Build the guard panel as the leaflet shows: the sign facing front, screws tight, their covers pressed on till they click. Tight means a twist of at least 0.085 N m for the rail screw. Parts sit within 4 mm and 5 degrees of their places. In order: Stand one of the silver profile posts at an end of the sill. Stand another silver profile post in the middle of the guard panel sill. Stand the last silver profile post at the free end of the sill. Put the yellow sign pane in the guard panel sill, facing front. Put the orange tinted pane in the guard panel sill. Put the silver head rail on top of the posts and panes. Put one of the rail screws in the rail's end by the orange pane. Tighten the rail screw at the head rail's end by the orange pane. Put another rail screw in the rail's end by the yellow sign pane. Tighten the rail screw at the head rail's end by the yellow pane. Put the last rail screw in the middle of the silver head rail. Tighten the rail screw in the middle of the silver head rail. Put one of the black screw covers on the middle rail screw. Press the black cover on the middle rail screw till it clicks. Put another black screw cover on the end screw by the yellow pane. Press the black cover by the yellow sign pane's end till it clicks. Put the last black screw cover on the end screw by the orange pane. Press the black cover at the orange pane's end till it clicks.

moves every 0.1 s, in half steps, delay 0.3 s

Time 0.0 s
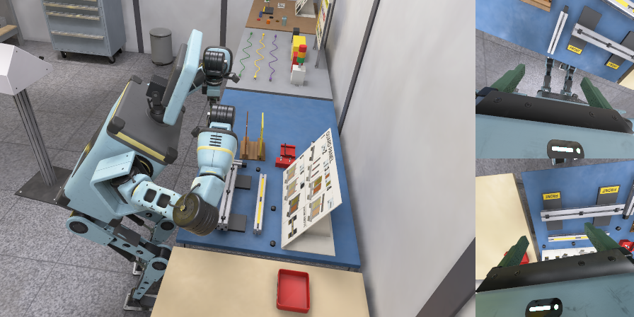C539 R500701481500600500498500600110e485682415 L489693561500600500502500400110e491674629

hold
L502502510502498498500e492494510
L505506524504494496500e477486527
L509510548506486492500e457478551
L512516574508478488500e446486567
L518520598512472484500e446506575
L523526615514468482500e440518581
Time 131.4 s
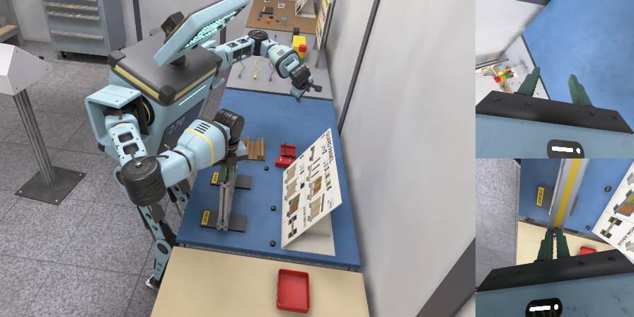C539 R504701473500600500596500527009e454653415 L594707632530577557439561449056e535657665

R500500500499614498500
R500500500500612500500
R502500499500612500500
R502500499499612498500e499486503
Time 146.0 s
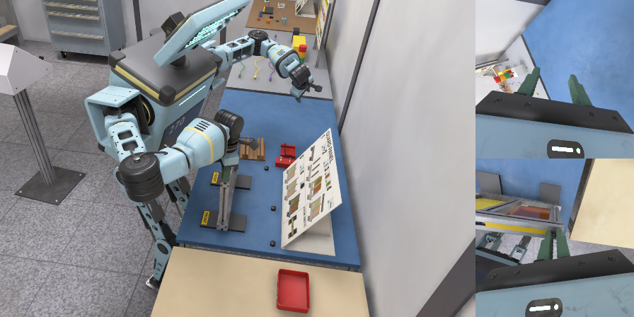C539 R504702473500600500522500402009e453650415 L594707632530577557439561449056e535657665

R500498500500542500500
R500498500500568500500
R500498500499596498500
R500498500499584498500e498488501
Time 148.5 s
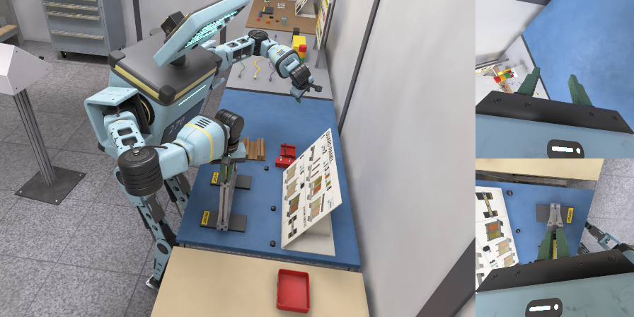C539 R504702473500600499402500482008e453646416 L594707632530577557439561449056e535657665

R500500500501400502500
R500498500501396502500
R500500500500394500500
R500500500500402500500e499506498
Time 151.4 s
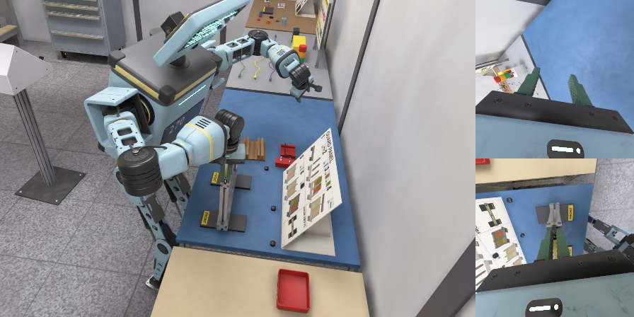C539 R504702473500600500400500503009e452646416 L594707632530577557439561449056e535657665

hold
hold
R500500500500502500516
hold
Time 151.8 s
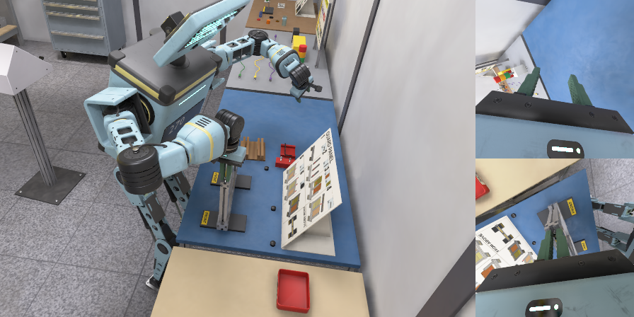C539 R504702473500600500405500530008e452645416 L594707632530577557439561449056e535657665

hold
hold
R500498500 L499502498500500500503
R500492500 L495508487496496500500
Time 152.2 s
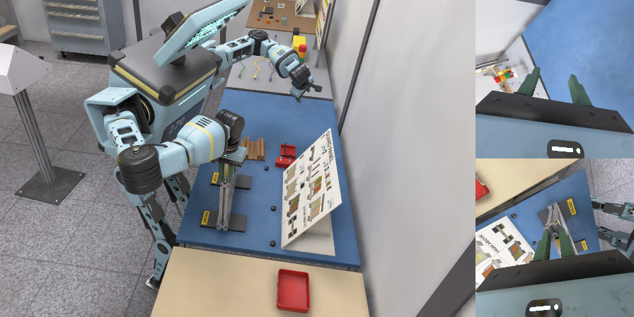C539 R504702473499600500405499531024e452645416 L594707632530577557439561449056e535657665

R500486500 L493518470488492499491
R495478496500496500500 L486532444481488499500
R490474489503492501500 L480546423473482500495
R475478475505484504500 L473558401467476502500
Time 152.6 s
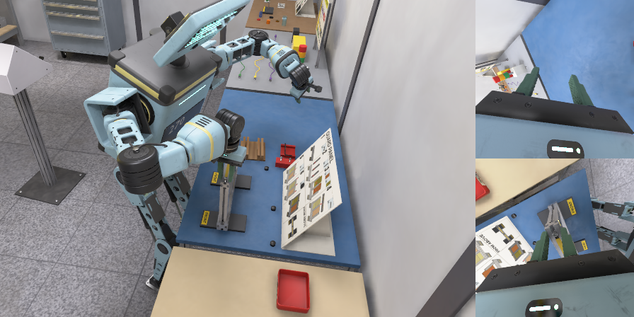C539 R504701473499600500405500531024e452644416 L593707631529578556439560448059e535657665

R463488459504476507500 L470564387462472502495
R446504440507466510500 L469568381462470504500e538504453
R431520428511456512500 L468568379461468507495e538508448
R424528420513452511500 L468566379462468509500e536516447
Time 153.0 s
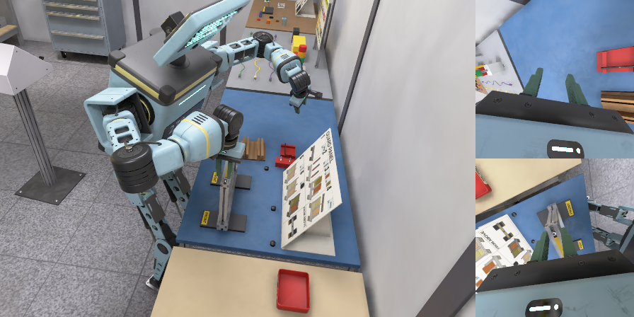C539 R501696470498600501403498525024e448643415 L589717615522587544448549430045e541657658

R423530418513450511500 L469566381464468510496
R422528416515450512500e404528494 L473558392467472510500
R423530418515450512500e410524500 L476550411472476510500
R430526426515454508500e421520505 L484534439481482508500
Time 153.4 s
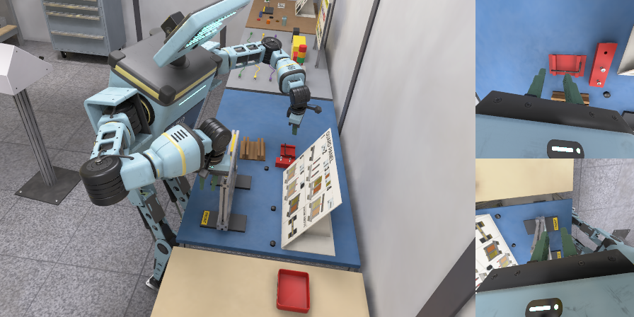C539 R487699455490599507401490494024e430650409 L582732589510597522466524409035e550660647

R441522438514462506500 L492518463488490504500
R460514458509474504500 L497510481494496501500
R478508475505484504500 L500504491496498500503
R490504489 L498504496498498501500
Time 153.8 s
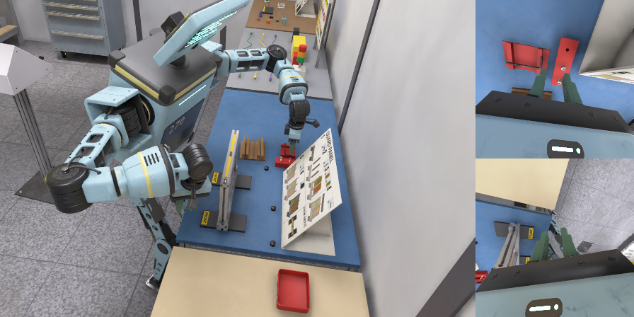C539 R471705438479597512410486458024e410656409 L577742570501600504482504402031e554665638

R495502494501496502500 L500502500498500501496
L500500500500500500500
R499502498
hold
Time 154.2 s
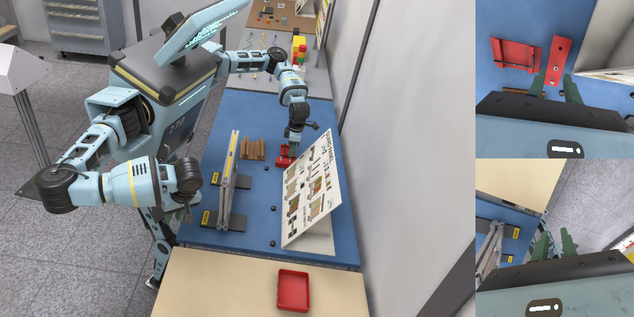C539 R465707432474596514417486446024e404658410 L576744567500600501485501401034e555666637

R500500500
hold
hold
L502508499
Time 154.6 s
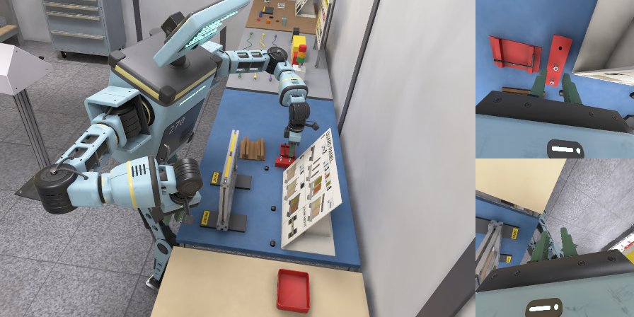C539 R465708431474595514418485445024e404658410 L576744567500600501485501401030e555666637

L501518497
L501530497498502501500
L504536498
L502530499
L499520498
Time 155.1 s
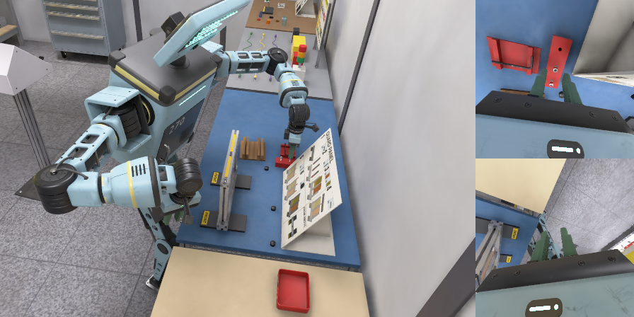C539 R465708431474595514418485445024e404658410 L576746567500600501485501401030e555667637

hold
hold
L501500502500500500469
hold
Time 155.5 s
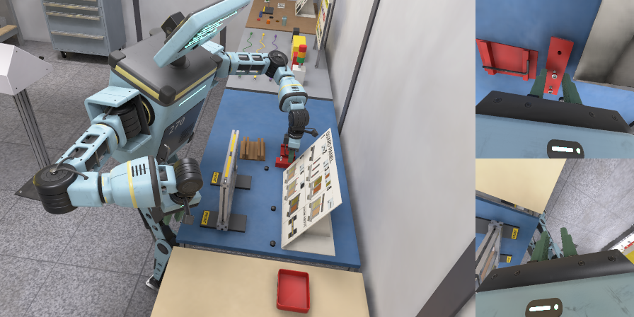C539 R465708431474595514418485445024e404658410 L577752566499600500484500401030e555670636

hold
hold
hold
hold
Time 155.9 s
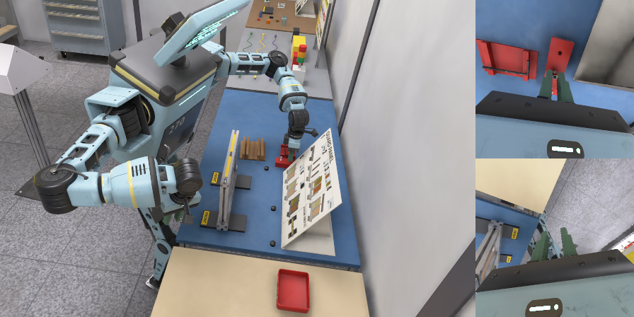C539 R465708431474595514418485445024e404658410 L577752567499600500484500401009e555670636

L500494500
L500488500
L500480500
L499472498
L499464498e498482505
L496458497e498476505
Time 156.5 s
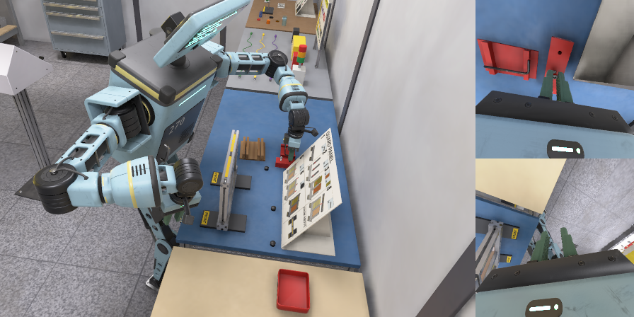C539 R465708431474595514418485445024e404658410 L577751567500600500484500401009e555669636

L486452494
L469448489
L450440481
L433434476500498500500
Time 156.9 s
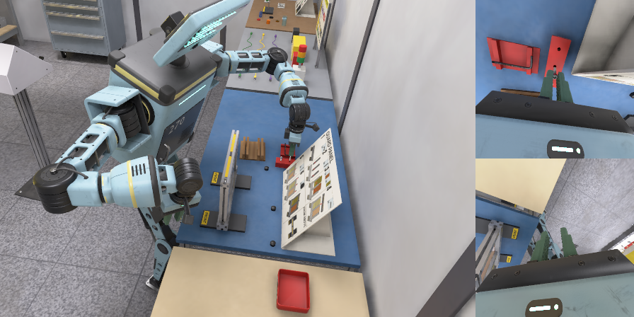C539 R465708431474595514418486445024e404657410 L577743566500600500484500401009e555666637

L421430469
L413428467e509466482
L410428466501498502500
L410426466
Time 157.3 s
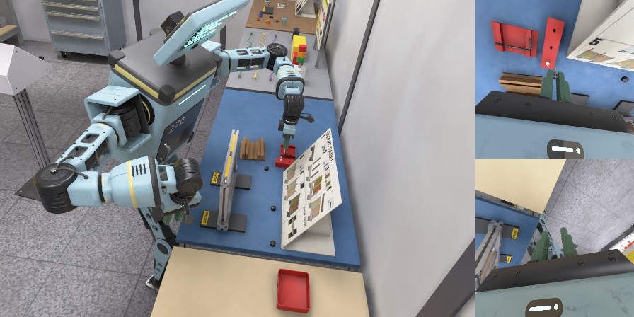C539 R465708431474595514418485445024e404657410 L566730563500600500485500401009e555662638

L408426467
L410428466500498500500
L409426464e510446438
L409426464499498503500
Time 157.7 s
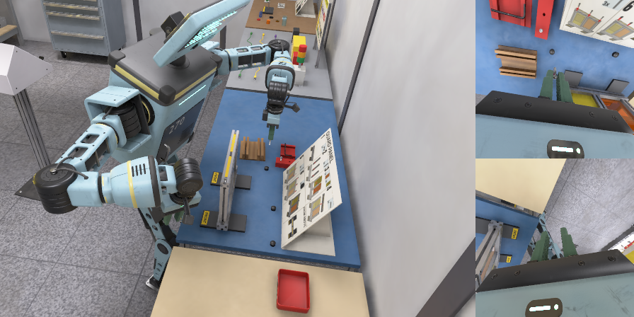C539 R465708431474595514418485445024e404657410 L547714555500600500486500401009e557654632

L413432467
L419442470501498502500
L435458475
L452474482
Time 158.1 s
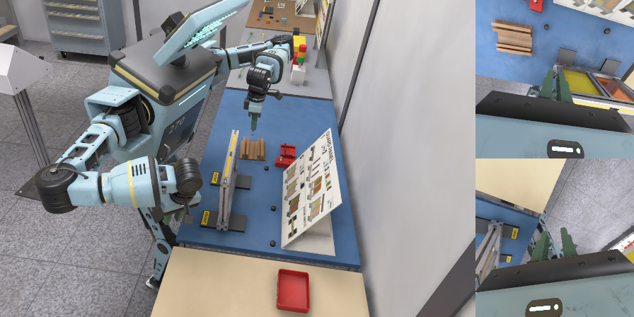C539 R465708431474595514418485445024e404657410 L528698548500600500487500401009e559643619

L474490489
L490500494
L496504497
hold
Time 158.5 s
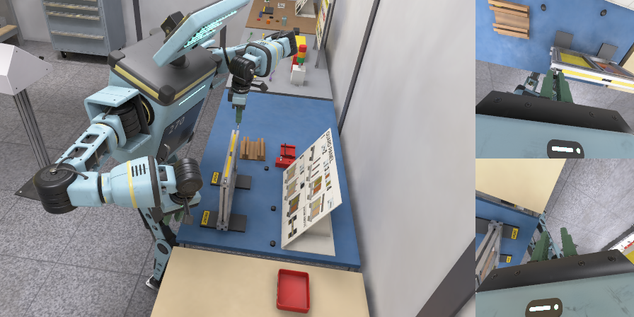C539 R464708431474595514418485445024e404657410 L513689543500600501488501401009e558635606

L499502498
hold
hold
hold
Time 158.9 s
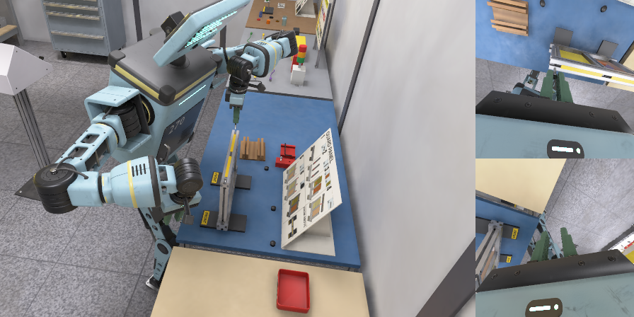C539 R465708431474595514418485445024e404657410 L512689542500600500488500401009e558634604

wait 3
L500502500
L500506500
L500510500
L500510500
L500510500
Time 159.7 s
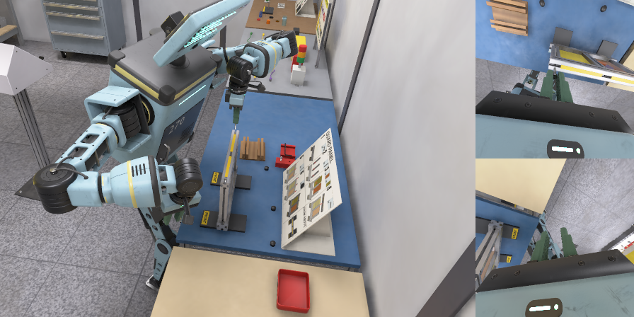C539 R465708431474595514418485445024e404657410 L512690542500600500488500401009e558634604

L500512500
L500512500
L500510500
L500500500
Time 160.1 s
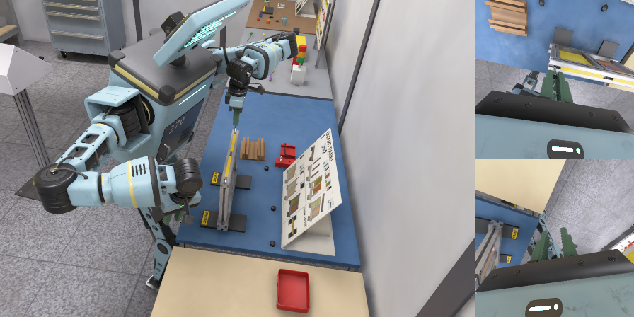C539 R465708431474595514418485445024e404657410 L512692542500600500488500401009e558636604

hold
hold
hold
hold
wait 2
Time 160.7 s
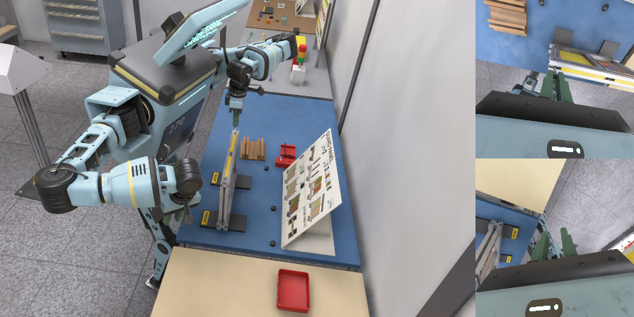C539 R465708431474595514418485445024e404657410 L512693542500600500488500401009e558636604

L503498501
L503496501
L502496499
L502496499
L502500499
L500506500
L500512500
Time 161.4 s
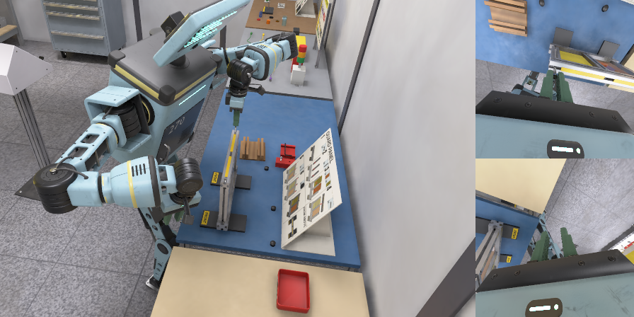C539 R465708431474595514418485445024e404657410 L512692542500600500488500401009e558636604

L500512500
L500510500
L500510500
L500510500
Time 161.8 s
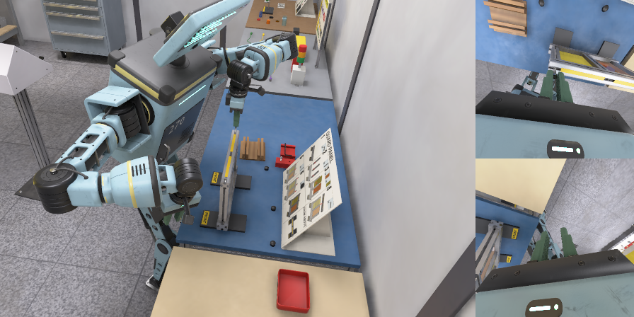C539 R465708431474595514418485445024e404657410 L512693542500600500488500401009e559637604

L500510500
L500510500
L498512501
L500510500
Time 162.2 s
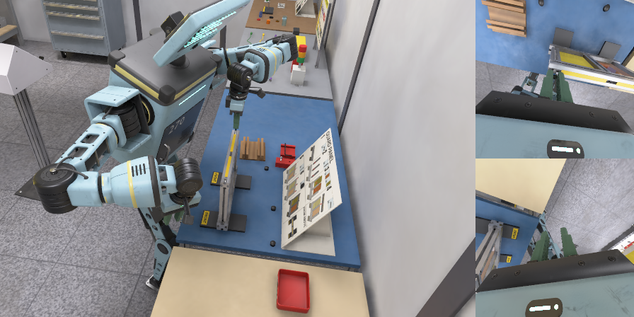C539 R465708431474595514418485445024e404657410 L512695542500600500488500401009e559638604

L500510500
L500510500
L500510500
L500510500
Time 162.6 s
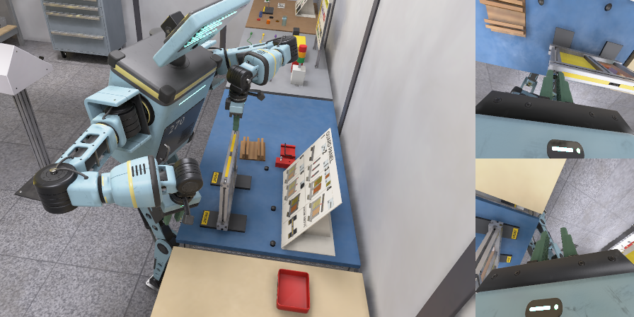C539 R465708431474595514418485445024e404657410 L512698542500600500488500401009e559639603

L500510500
L500508500
L500500500
hold
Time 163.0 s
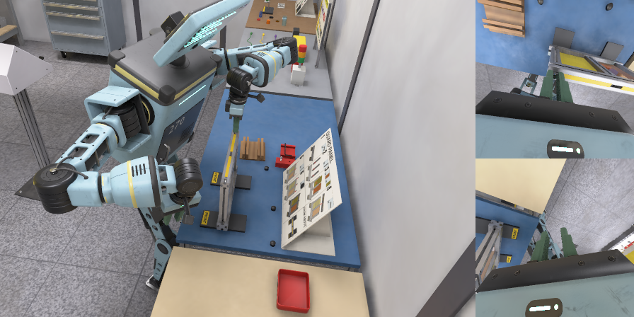C539 R465708431474595514418485445024e404657410 L512700542500600500488500401009e560641603

hold
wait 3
L500500500500508500500
L502500499499548498500
L502500499500590500500
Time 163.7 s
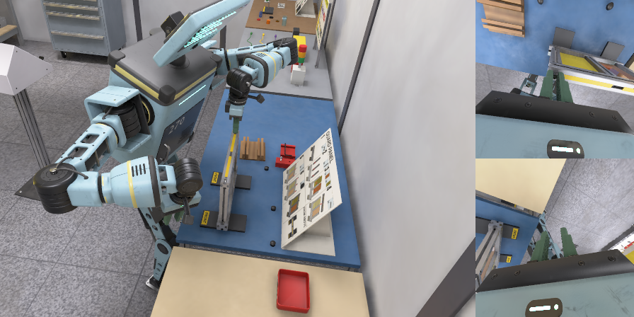C539 R465708431474595514418485445024e404657410 L512700542500600500488500401009e560641603

L499500498500612500500
L499500498500616500500e505520497
L499500498500616500500
L499500498500614500500
